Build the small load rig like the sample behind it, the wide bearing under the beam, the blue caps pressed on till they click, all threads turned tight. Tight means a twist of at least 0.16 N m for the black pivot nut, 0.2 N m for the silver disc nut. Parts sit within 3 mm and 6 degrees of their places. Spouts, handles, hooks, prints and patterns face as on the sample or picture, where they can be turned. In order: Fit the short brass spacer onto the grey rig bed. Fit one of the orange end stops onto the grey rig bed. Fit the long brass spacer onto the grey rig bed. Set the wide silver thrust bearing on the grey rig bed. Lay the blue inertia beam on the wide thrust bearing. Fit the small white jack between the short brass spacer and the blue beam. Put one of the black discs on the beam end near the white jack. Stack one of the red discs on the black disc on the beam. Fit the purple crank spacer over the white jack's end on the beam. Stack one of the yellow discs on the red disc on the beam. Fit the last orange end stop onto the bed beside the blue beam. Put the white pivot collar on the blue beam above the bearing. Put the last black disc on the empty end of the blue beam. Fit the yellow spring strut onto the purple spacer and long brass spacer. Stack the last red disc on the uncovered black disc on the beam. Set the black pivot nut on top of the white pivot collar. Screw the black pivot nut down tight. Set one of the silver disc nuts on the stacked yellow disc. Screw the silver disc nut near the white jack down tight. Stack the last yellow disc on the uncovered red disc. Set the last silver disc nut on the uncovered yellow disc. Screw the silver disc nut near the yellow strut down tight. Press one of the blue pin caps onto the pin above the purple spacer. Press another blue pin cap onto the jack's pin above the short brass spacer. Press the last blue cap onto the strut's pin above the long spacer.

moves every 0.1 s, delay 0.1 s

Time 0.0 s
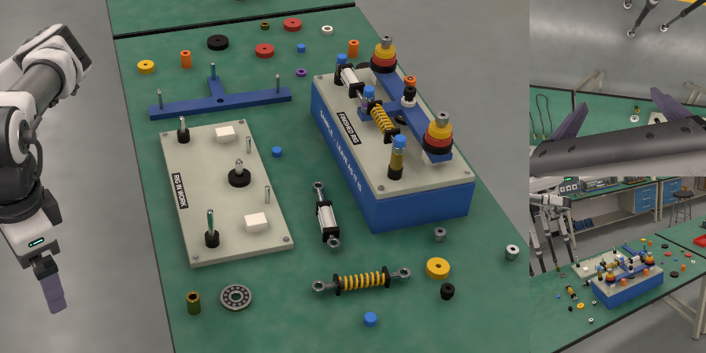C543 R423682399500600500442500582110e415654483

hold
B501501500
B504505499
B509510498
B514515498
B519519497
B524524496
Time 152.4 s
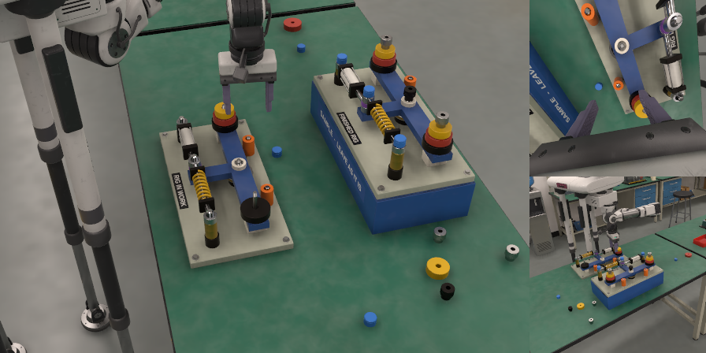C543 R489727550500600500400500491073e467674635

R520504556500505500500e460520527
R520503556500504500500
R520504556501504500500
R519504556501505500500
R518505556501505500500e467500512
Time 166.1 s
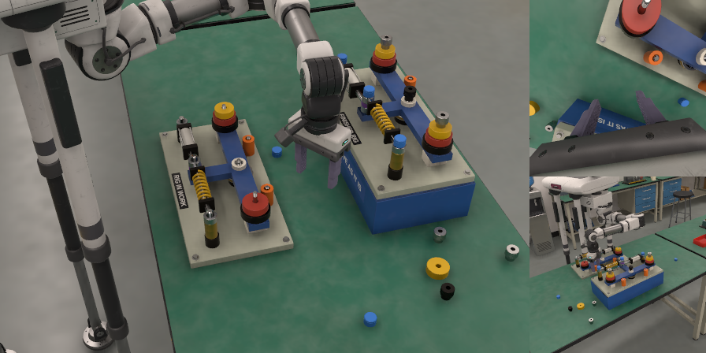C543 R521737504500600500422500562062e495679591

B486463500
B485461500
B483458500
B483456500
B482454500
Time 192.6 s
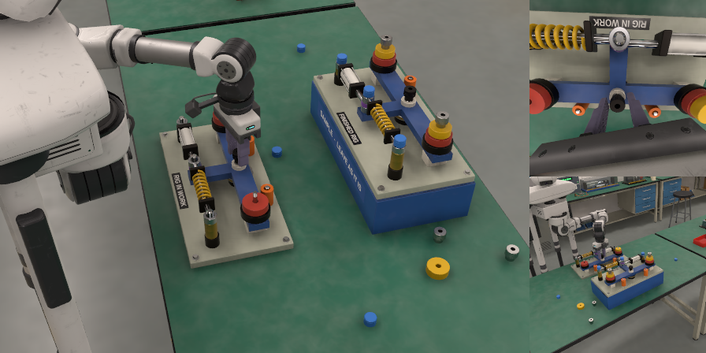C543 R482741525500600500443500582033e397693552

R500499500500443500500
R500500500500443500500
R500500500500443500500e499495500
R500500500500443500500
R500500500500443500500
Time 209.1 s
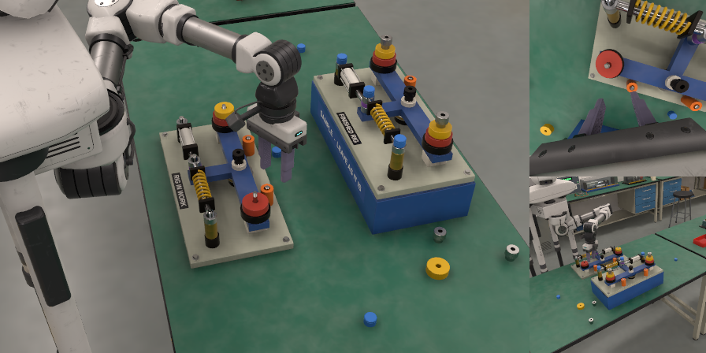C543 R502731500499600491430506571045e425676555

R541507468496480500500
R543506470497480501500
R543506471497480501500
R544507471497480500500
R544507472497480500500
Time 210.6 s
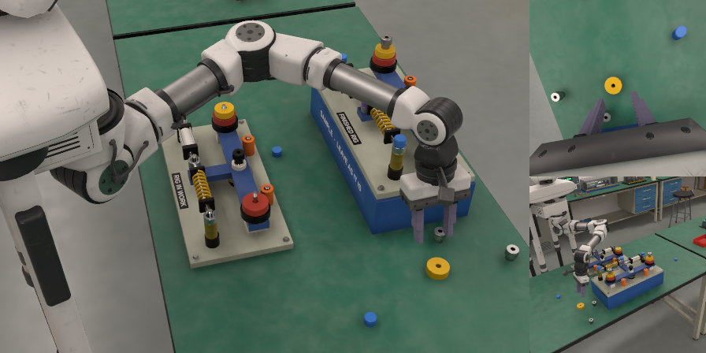C543 R574741470509598483404504473045e490680529

R552506503499480501500
R552506507499480501500
R551507509499480501500
R549509509499481501500
R541511508500484500500
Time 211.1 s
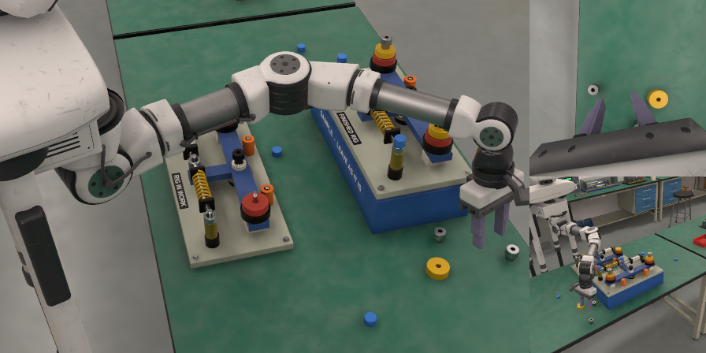C543 R600745472512598484419500442045e505684510

R531512506501488500500
R518511506501492499500
R508509504
R503505504
R501502501500500500500
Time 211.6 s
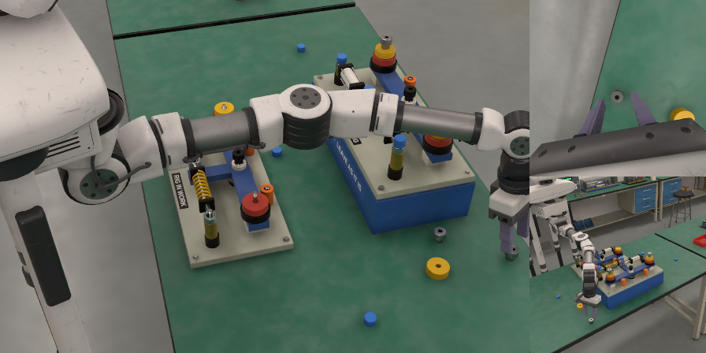C543 R611749474514598487429501430045e513689492

hold
R500500500
hold
R500501500
R500504500
R501508500
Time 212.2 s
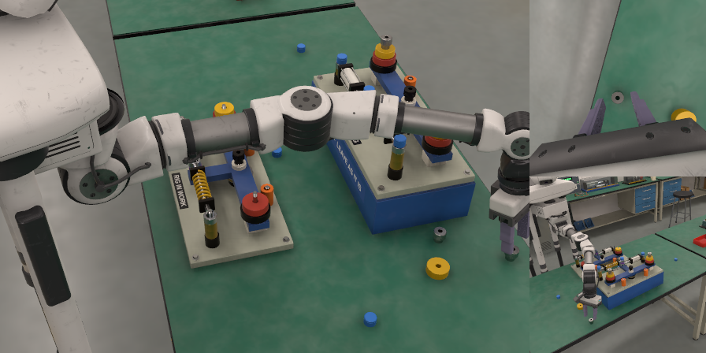C543 R611750474514598487429501430045e513690491

R501511500
R501513500500500500490
R500513500
R500511500500500500478
R500508500
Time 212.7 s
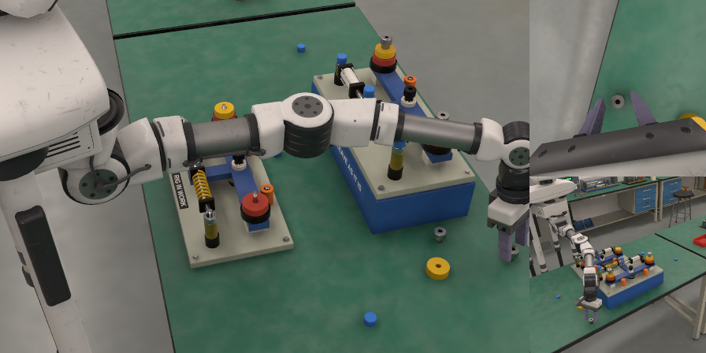C543 R611756474514598486429501430045e513692490

R500505500
hold
hold
R500500500500500500476
hold
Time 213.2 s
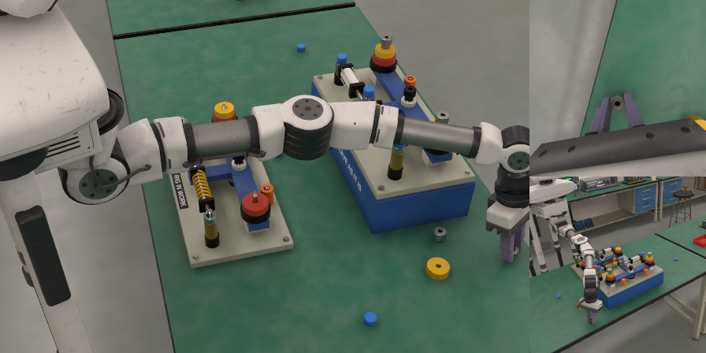C543 R611757474514598486429501430023e513694490

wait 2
R500497500
R499493499500499500500
R493487499500495500500
R484484498500491500500
R472484498500486500500
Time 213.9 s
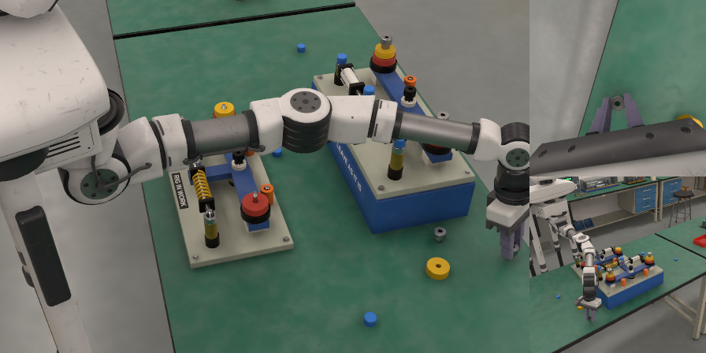C543 R609754474515598487432501427022e512692493

R461486496500482500500
R452489495500478500500
R446490494499476501500
R442492495499475501500
R442493497499474501500
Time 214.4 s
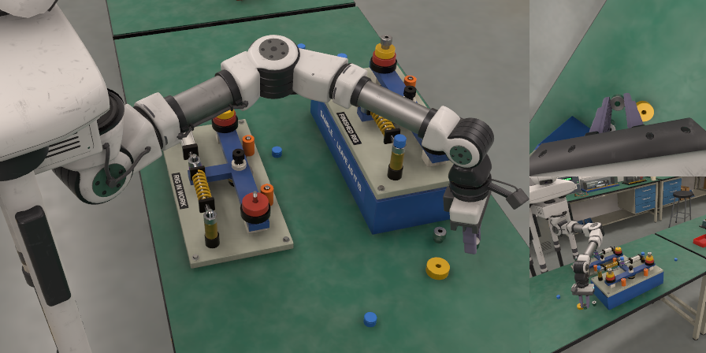C543 R588748471519598493461501408022e500681517

R443493500500474501500
R444491504500474501500
R444491509500474501500
R444491513500474501500e466482523
R444490515500474500500e465492524
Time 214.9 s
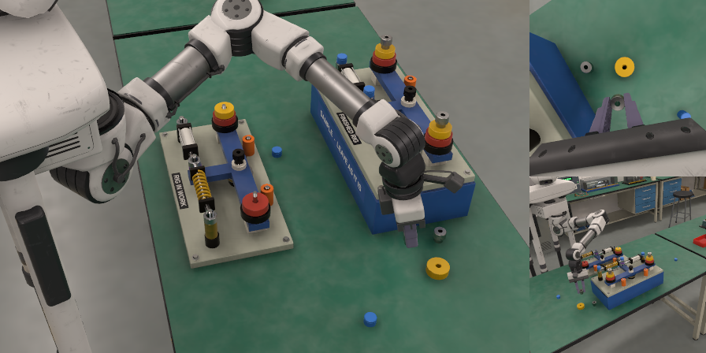C543 R559744473521598502506501400022e484667531

R445490516500473500500e464493523
R445490517500473501500e465500523
R445490518500474501500e463498521
R448490521500474501500e461497519
R450490526500474501500e458504520
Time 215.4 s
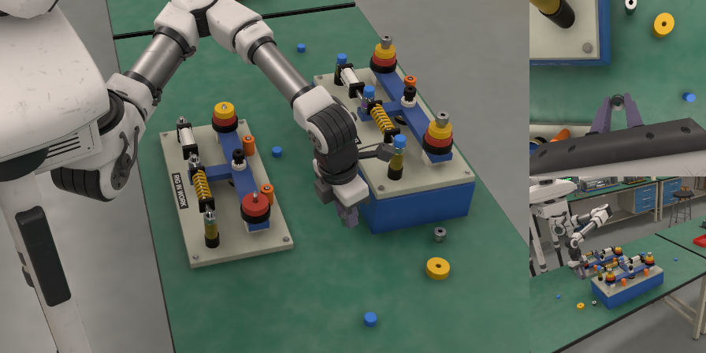C543 R531739481518598511549500413022e466664542

R454490533500474500500e452508520
R458490538500474500500e448502516
R461490542500473500500e444494510
R461489544500473501500e442493506
R461490544500474501500
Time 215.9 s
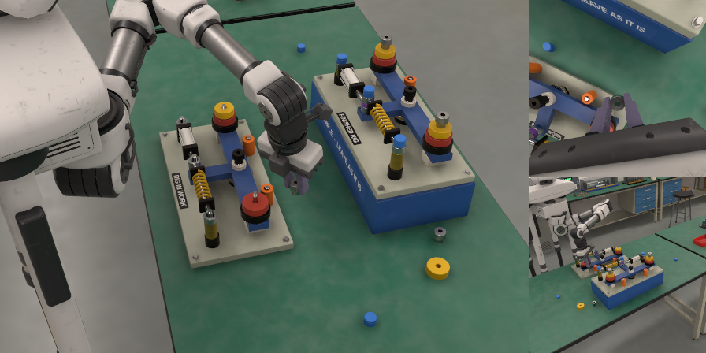C543 R508734499512598517583500444022e441664551

R461490544500474501500
R463491545501474500500
R465491546501474500500
R469491548500474500500
R473491550500474501500
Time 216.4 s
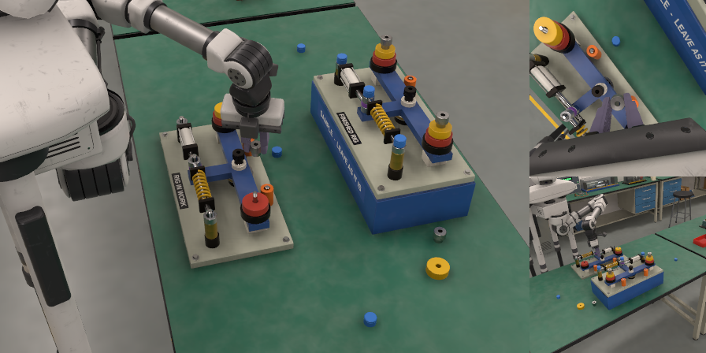C543 R489730522503598521599500486022e410662550

R477492552500474501500
R479492553501475500500e473500490
R480493552501475500500e478502492
R481495549500476500500
R484499541500479500500
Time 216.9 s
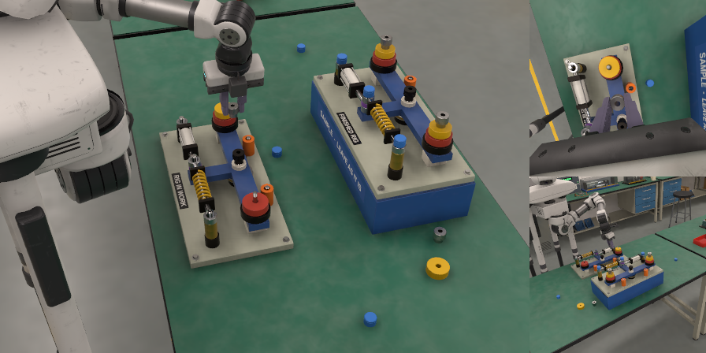C543 R478726548493598520595500531022e393661545

R488503532501484500500
R493506519501490500500
R497506509
R499504503500498500500
hold
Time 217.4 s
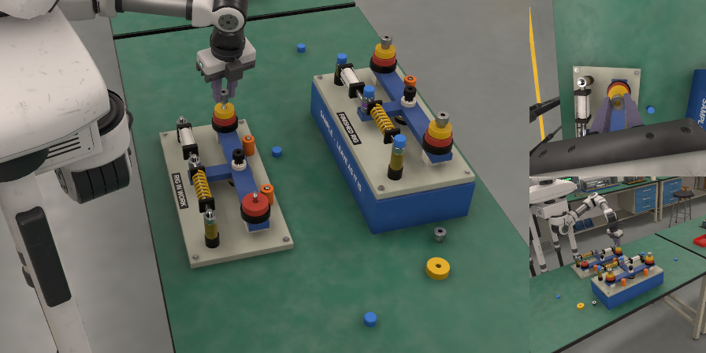C543 R473728559489598518587500549022e390662544

R500500500500500500500
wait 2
R500501500
R500503500
R501505499
R501506499
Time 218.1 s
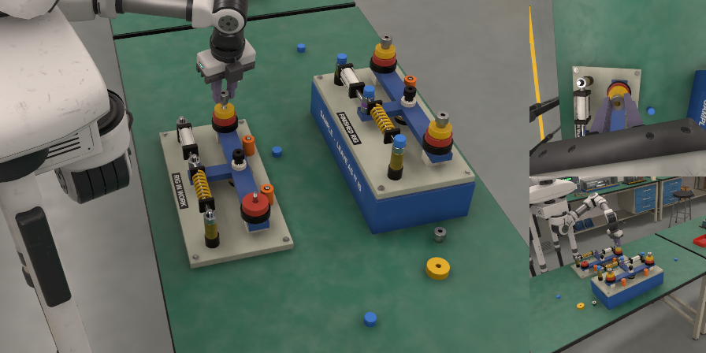C543 R473729560489598518587500550022e390663544

R500505500
R500504500
hold
hold
R500500500
hold
hold
hold
R500500500500500500524
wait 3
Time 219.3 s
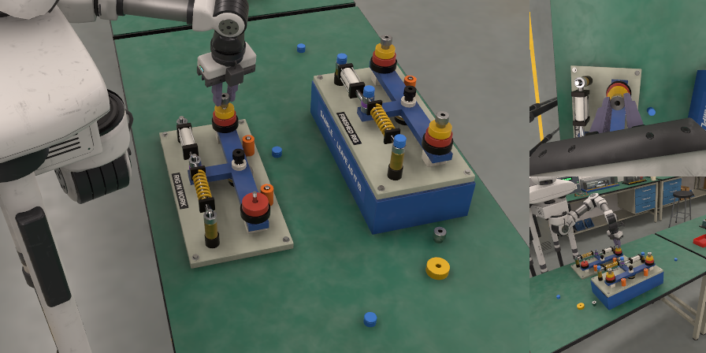C543 R473730559489598518587500550022e390663544

hold
hold
hold
hold
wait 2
R500501500495500497500
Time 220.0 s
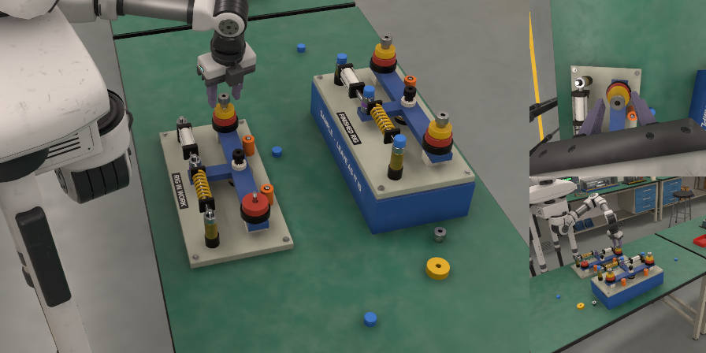C543 R473730559489598518587500550046e390663544

R500502499490500494500
R500501499487500493500
R500500499488500493500
R500500500492500496500
hold
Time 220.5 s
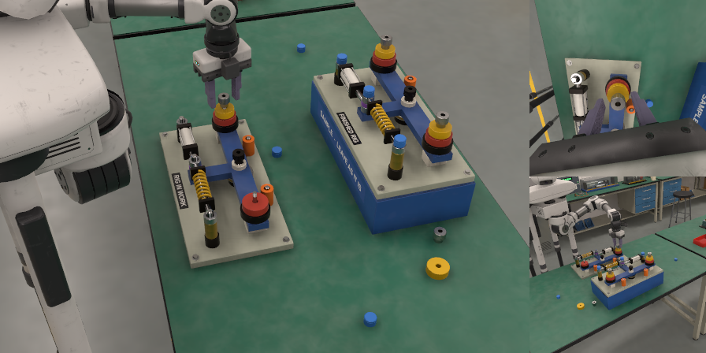C543 R473731559499600502587500550046e386669544

hold
R500500500500500500500
hold
R500500500500500500460
R500500500500500500460
R500500500500500500460
R500500500500500500463
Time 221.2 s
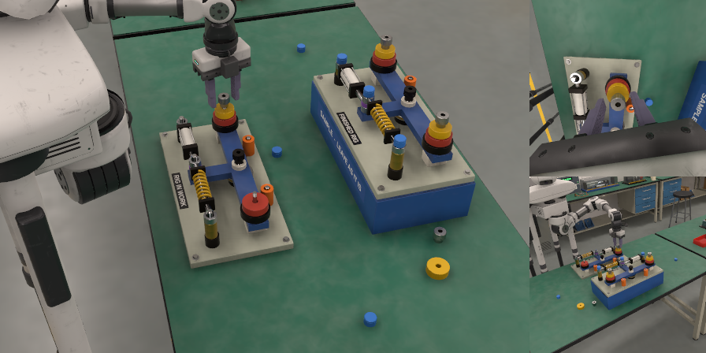C543 R473731559499600500587501550037e385671544

hold
hold
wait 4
R500501500500522500500
R500501500500544500500
R500501500500555500500
